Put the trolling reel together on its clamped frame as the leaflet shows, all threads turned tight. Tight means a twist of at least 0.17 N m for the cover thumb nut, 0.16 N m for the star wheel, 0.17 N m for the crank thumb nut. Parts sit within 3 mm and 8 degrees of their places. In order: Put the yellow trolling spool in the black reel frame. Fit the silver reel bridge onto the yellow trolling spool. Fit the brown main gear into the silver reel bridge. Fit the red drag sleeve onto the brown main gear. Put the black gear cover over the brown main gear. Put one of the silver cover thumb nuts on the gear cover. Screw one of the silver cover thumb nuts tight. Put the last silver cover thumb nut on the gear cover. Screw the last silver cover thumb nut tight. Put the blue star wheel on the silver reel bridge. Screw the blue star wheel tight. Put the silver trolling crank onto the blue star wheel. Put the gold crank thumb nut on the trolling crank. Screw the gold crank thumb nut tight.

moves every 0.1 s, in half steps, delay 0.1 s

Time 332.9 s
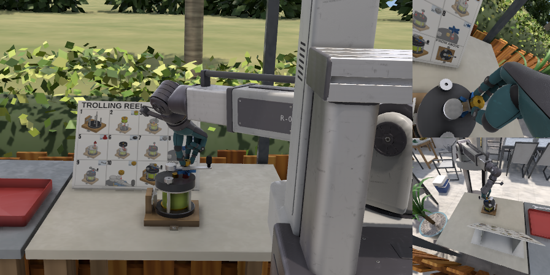C516 R491609566499600500557500582016t514531621i524562623m506562622r492529565l483531557e494557525

R501500504499578498500t501500500
R501498504499536498500t501500500i500501500m500501500
R501498504499482498500t502500499i500502499m500501499
R500500503499428498500t502499499i500503500m500502499
R500500500500398500500t501497499i500504500m500504499
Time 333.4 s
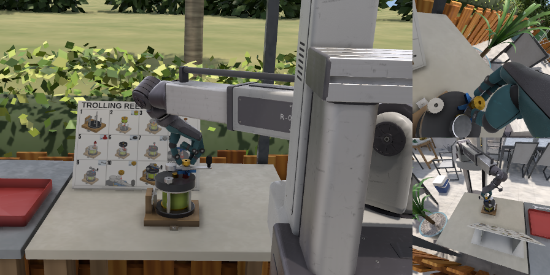C516 R491609566500600500593500536021t513528621i524564622m506564622r492529566l483531557e485557535

R502498499500392500500i500502500
R502498499500390500500i500502500m500502500r500500501l500500502
R500498500501388502500t501499501i500502500m500502501r500501506
R500498500501390502500t501499501i500503500m500502501r500501506l499500508
R503498500501392502500m500502501r499502508l499501507
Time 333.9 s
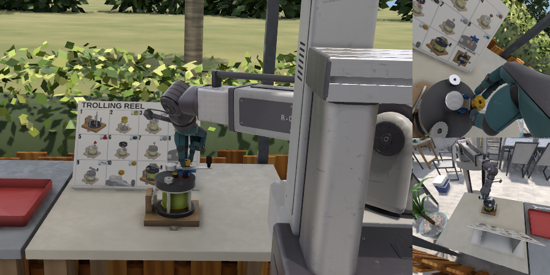C516 R490609566501600499519501598028t514525621i524568622m506568621r492529568l483531558e506557521

R503498500503394503500m500502501r499502506l499501507
R504498502503394503500i500501501l500501506
R504498505500394503500r500501502l500501505
R504498505500392503500
R503498503500392503500
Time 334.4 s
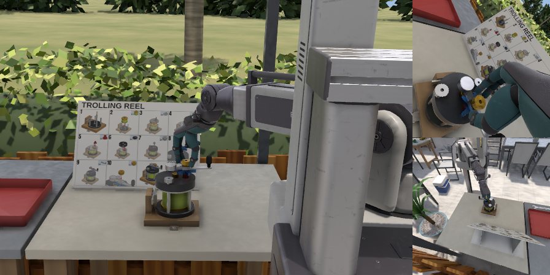C516 R490609565502600500427501568032t515524622i524571623m506571623r491531578l482532569e527557528

R500498503498392501500i500498499
R500498503498390501500t500503500i501495500m500497500l500500501
R501498504497390500500t500504500m500496500
R503498503497388500500t500504500i500495500m500496500
R503498503497390500500t500504500i500497499m500496500
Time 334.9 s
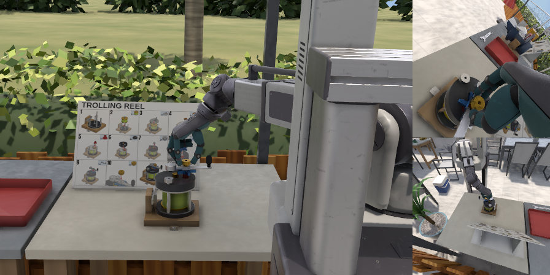C516 R490609565500600503404501473025t515526622i524565623m506568623r491532578l482532570e527557553

R500498503497450500500t500501500m500496500
R500500503496534501500i500499500m501500500
R503500500497590500500t502515495i498491498m500494497r500499497l501500499
R503498500497606500500t504528488i497485496m499488494r500499496l501499496
R503498500498610501500t505532484i497482494m499486493r500499496l502499496
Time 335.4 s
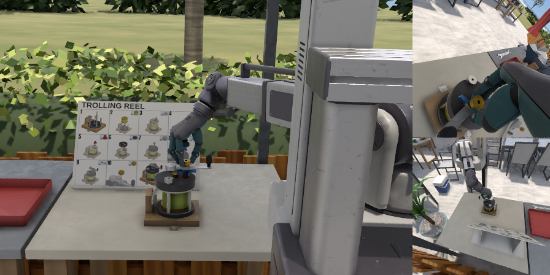C516 R490609565500600501408501461019t514529621i524562623m506564622r491531578l482532570e526557557

R500498500501608502500t505530486m499488495r500499496l502500496
R500498500501610502500t505529487m500488495r500499496l502500496
R500496500501608502500t505528488i497483495m500489496r500499496l501499496
R500496500501606502500t505525489i498485495m500490496r500499496l501499496
R498498501501604502500t505521492i498487497m500491497r500499496l500499496
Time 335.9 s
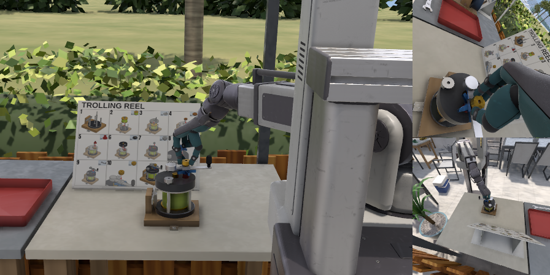C516 R491609565501600499419501559016t513531621i524562623m506562622r492530572l484531562e528557532

R498498501503604500500t505514495i498491498m500494498r500499496
R500498503502608499500t505511496i498493498m500496498r500499496l500500498
R500498503502610499500t505508498i499494499m500497499r500500496l500501499
R500498503502610499500r500500496l500501499
R501498504500608500500t504513496i499492498m500495498
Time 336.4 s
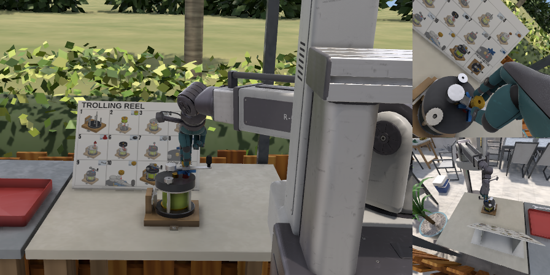C516 R491609566500600499506501600017t514530621i524562623m506563622r492528567l483530558e510557520

R501498504500610500500t504515495i498491498r500500497
R501500504499610498500t502507498i499496499m500497499r500500499
R501500504499608498500t499500500i500501500m500501500r500500501
R501498504499586498500t500499500
R501498504497548497500i500501500m500501500
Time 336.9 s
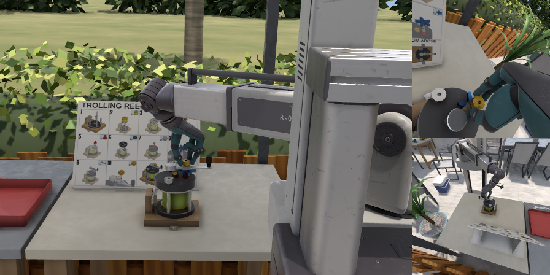C516 R491609566498600501588501547018t513529622i524562623m506563622r492528565l483531557e487557532

R503500503497518497500t501500500i500501500m500501500
Rt501499500i500502500m500501500
Rt501496499i500505500m500505500l500500501
Rt501495500i500508500m500506501r500500503l500499505
Rt501497500r500500505l500499507
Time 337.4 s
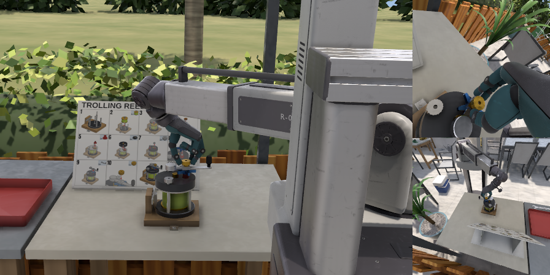C516 R491609566500600500596500527024t514526622i524565623m506566622r492528566l483531557e483558538

Rt501500501r500502508l499501507
R501498502500476500500l500501505
R498498501500432500500r499502505
R500500500500400500500r499501503l500501506
R502498499501390502500r500501502
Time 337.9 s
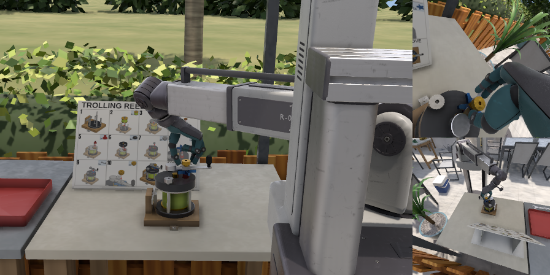C516 R491609566500600499587500548032t515524622i524571623m506571623r492530575l482531566e487557533

R502498499501390502500l500501502
R500498500501392502500l500501502
R500498500501390502500
R502498499501388502500
R503498500500392503500
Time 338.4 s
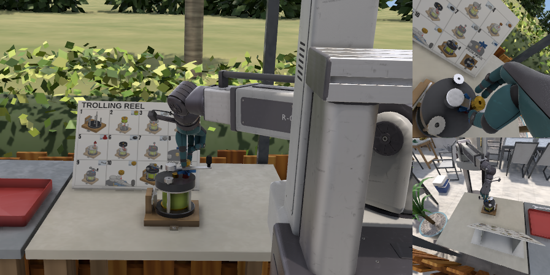C516 R490609566501600499514501599032t515524622i524571623m506571623r492531578l482532570e510557521

R504498502500396503500
R503498503501394504500t500504500i500497500m500497500
R503498503501394504500t500506500i500495500m500495500
R503496503500390503500i500495500m500495500
R503496503498392501500t500505500i500495500m500495500
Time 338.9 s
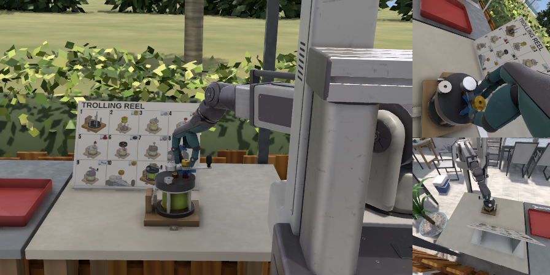C516 R490609565502600500417501556026t515527622i524568623m506568623r492531578l482532570e528557532

R501498504500432503500t500503499i500498500m500499500
R501498504498516504500t500512496i499495499m500496498r500499498l501500498
R501500502498582501500t501520492i499492498m499492496r500499496l501499496
R500498500498604501500t501522491i499492497m499491496l502499496
R498498501500608503500t503522491i498492497m500491496r500499496l502499496
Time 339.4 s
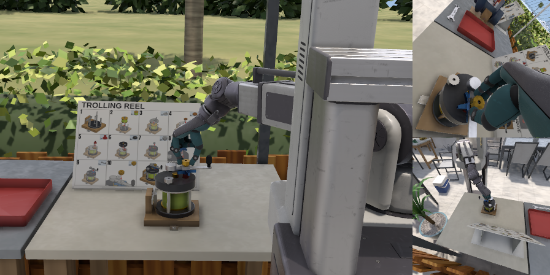C516 R491609565501600500407501538017t515530622i524563623m506563622r492531576l482532568e530557537

R500498503501604502500t504523490i498491497m500490496r500499496l502500496
R500496503503604500500t505526489i498489497m500489495r500499496l501499496
R498496504502606499500m499488495r500499496l501499496
R498498504502606499500r500499496l500500496
R500498506502608499500t505524490i498489497m500489495r500499496
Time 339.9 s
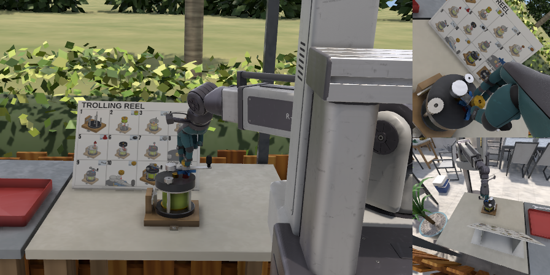C516 R491609565500600499472501596016t515532621i523563622m506564622r492530571l484530562e516557521

R501498504502608499500t505522491i499491497m500490496r500499496
R501498504502610499500t504520492i499491498m500491497r500500496l500501498
R502498506500610500500t502513496i499495499m500495498r500500498l500500499
R502498506499608498500t500502500i499499500m500499500r500500501l500500501
R504498505499594498500t500499500i499500500m500501500r500500502
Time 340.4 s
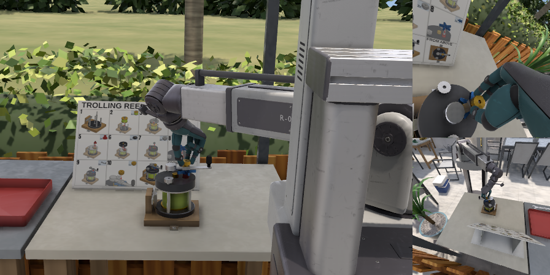C516 R491609566498600500574501567017t515531622i524563622m505563622r492529566l483531557e492557527

R503498503499556498500i500501500
R503498503499506498500t501500499m500501499
R501500502499446498500i500502500
R500500500500406500500t501497499i500504500m500504500
R500498500500392500500t500494500i500506500m500506501r500500503l500500502
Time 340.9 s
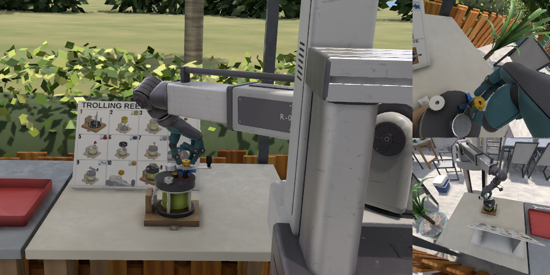C516 R491609566499600500589501545021t515528622i523564622m505565622r492529568l483531559e486557533

R500498500500390500500m501505501l500499506
R500498500501390502500t500498501r499502508l499501508
R502498499501388502500r499501504l500500505
R502498499501390502500t500501500i501501500r499501503l499502505
R503498500503392503500r500501502l500502504
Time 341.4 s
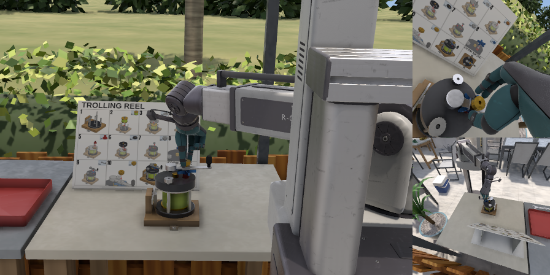C516 R490609566501600498507502600032t515523622i523570622m506571623r492530575l482531566e509557521

R504498502501394504500r500501502
R504498502500394503500t500503500m500498500r500501502l500501503
R503498503500396503500t500505500i500497500m500496500
R501498504500392503500t500505500i500493500m500496500
R501498504498392504500t500505500i500492500m500496500
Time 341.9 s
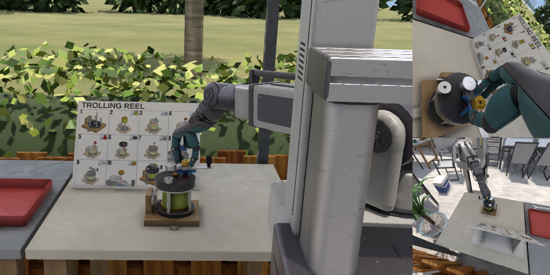C516 R490609565502600500419502559028t515526622i524570622m506569623r491531579l482532570e527557531

R501496504498416504500t500501500i500499500m500496500
R501496504498498501500t500500499i500498500m500496500
R503500503498574501500t500507498i499500500m500499499r500500498l501500500
R503500500498604501500t501518494i499494499m499495498r500499496l501499497
R500498500500608503500t503529489i498488497m499489495l501499496
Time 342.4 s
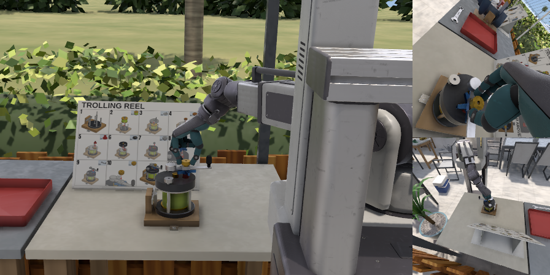C516 R490609565501600500406501534021t515528622i524564623m506564622r491531578l482532570e530557538

R498496501501604502500t505531486i498485495m499485493r500499496l501499496
R500496503503604500500t506529487r500499496l502499496
R498498504503606500500t507527488i498486496r500499496l502500496
R498498504500608500500t506526489m500487495r500499496l501500496
R500496506500610500500t506524490i498488497m500488495r500499496l501499496
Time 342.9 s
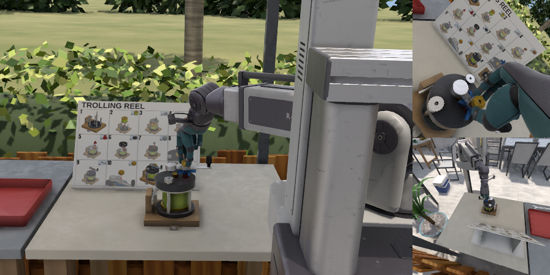C516 R490609565500600499477501597016t513532621i524562622m505563622r492530573l484531564e517557521

R501498504502610499500t506521492i498489497m500489496r500499496l500499496
R501498504502610499500t506519493i498491498m500492497r500499496l500500497
R502498506500610497500t504513496i498494499m500494498r500500498l500500499
R502498506499608498500t501504499i499498500m500498500r500500501l500500501
R502498506499600498500t499500500i500500499m500501500r500501502l500500502
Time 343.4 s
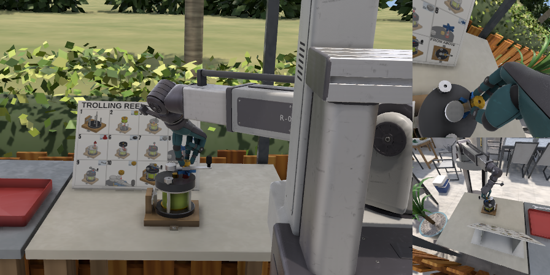C516 R491609566498600500564501577016t514531622i524562623m506563622r492528568l483530558e492557527

R503498503499564498500i501501500
R503500503499528498500t501500499m500501499r500500501
Rt501500499i500502499
Rt501498499i500505500m500503500
Rt502494500i500507500m500506501r500501503l500500504
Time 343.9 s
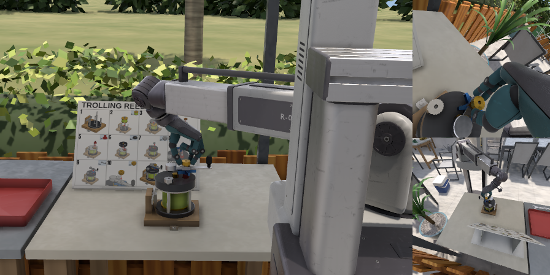C516 R491609566499600500596501527021t512528622i525563623m506565622r492529570l483530560e483557537

Rt503494500i500505500r500502505l499501507
R501498502500490500500t502497500i499503500r500501503l499500504
R501498502500450500500r500501503l500500503
R500500500500410500500t500500501r499501503l500502505
R500500497502394499500t500500501l500502505
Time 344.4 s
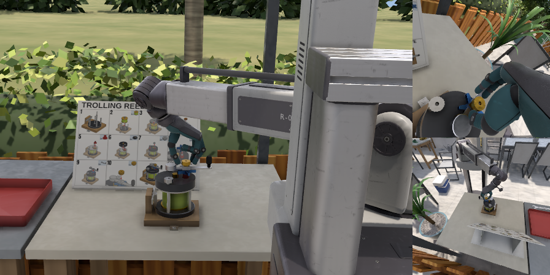C516 R491609566499600500594501535032t515524621i524570623m506571623r492530575l482531565e486557534

R502498499503392500500
R500498500501390502500t500501500
R502498499501390502500
R503498500501390502500
R503498500503390503500
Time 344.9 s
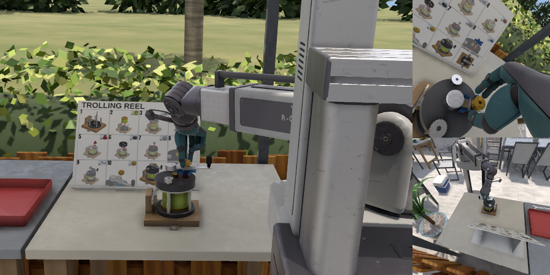C516 R490609566501600499512501599032t515524622i524570623m506571623r491532578l482532570e508557520

R503498500503392503500
R504498502503394503500
R504498505500396503500
R503498503500394503500t500502500i500499500m501498500
R503498503500390503500t500506500i500496500m501495500
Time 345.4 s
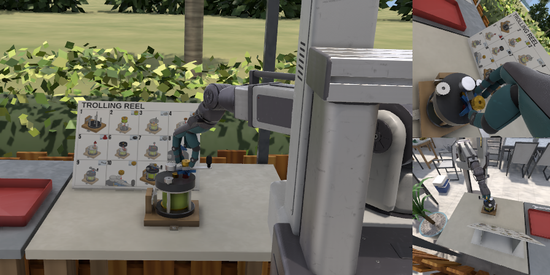C516 R490609565501600501422501562032t515524622i524570623m506571623r491532578l482532570e528557530

R501498502498390501500t500509500i501494500m500492500
R501500504498390501500t500505500i500492500m500495500
R501500504497398503500t500500499i500496500m500495500
R501498504496436501500t499500499i500496500m500495500
R501498502497484500500t500516495i499495499m500494498r500499498l501500500
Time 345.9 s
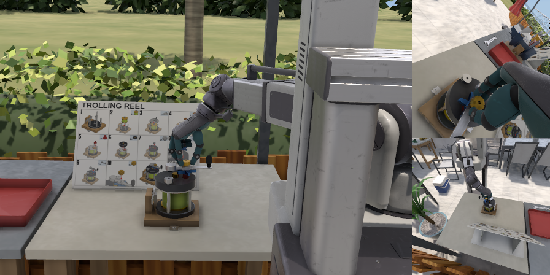C516 R490609565499600502406500467020t516528623i524563623m506564623r491532578l482532570e527558555

R503500500497542500500t503529489i498488497m499489495r501499496l501499497
R503500500498586501500t503531487i498488496m499489494l501499496
R501498502500606500500m499488494r500499496l501499496
R501498502500612500500t506529487i498487496m499487493r500499496l501499496
R501498502501610502500t508532485i497486495m499484492r500499496l501500496
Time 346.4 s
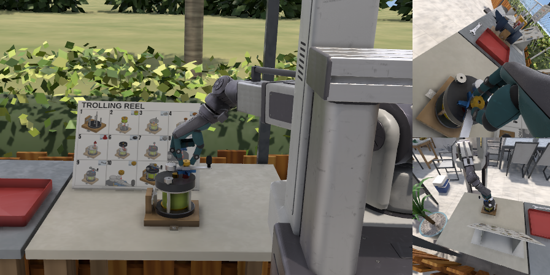C516 R491609565500600500400500500016t513531622i524561623m506562623r492531575l483531566e530558544

R501498502501608502500t510530486i497486496m500485493r500499496l501500496
R498496501501608502500t512528487m500486494r500499496l501500496
R498496501501606502500t514526488m500487494r500499496
R500498503501608502500t514526489i497488496r500499496l500500497
R501498504502610499500t514524490i496489497r500500496
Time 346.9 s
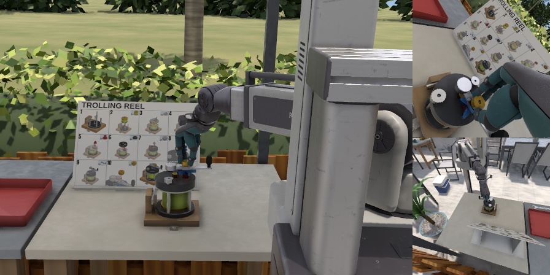C516 R491609565500600499455501590014t509532621i525560622m505563623r492529569l484531559e522557523

R501498504502610499500t515523491m500487494r500500496
R498498504502612499500t516522491i496487496m500488495
R497498505500612500500t517521492m500492497r500500497
R497498505499612498500t516521492i498488496m500494497
R500500506499612498500i498489497
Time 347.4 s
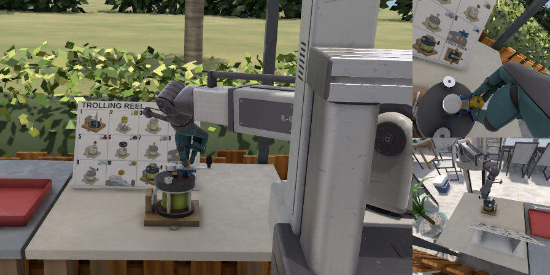C516 R491609566499600500554501584014t508532621i523562623m506561622r492528565l483531557e498557523

R498500507499606498500t505517494i499493498m500495498
R501500507499572498500t498507498i500497500m500496499r500500499
Rt492501499i500501500m500497499r500500501
R504498499499506498500t495500499i500502500r500500501
Ri500503500m500497499r500500499
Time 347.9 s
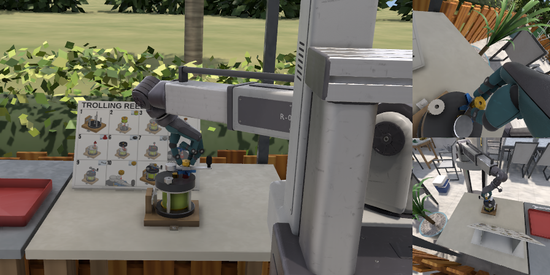C516 R491609566499600500596501528017t513530622i523561622m506564623r492528565l483531556e484557537

Rt497501499i500503500m499498499r500500499
R501500502t499500499i500503500m499500499
Rt501495499i500506500m500505499r500500503l500500502
Rt504494500i500506500m500508500l499500508
Rt505496501r499502506l499500506
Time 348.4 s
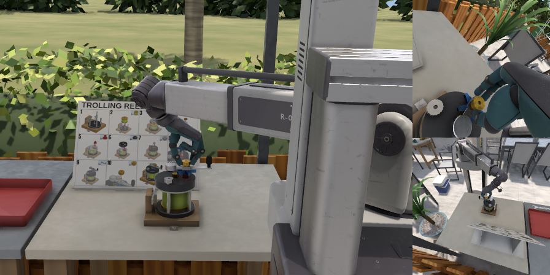C516 R491609566500600500596500527024t509527621i523567623m506565622r492528566l483531557e483558538

Rt504499501m500503501r499502506l500500507
Rr499501505l500502507
Rt503501500r500500504
Rr500501503l500502504
Rr500501502
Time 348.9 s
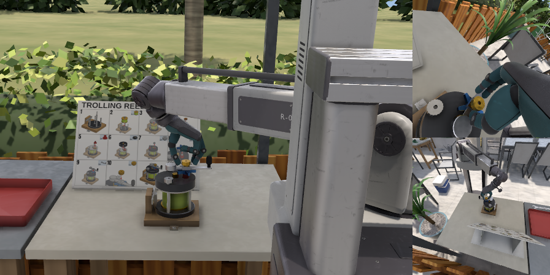C516 R491609566500600500596500527032t514524622i523571623m506571623r491530575l482532568e483558538

hold
Rt499500500l500500501
Rl500500501
hold
hold
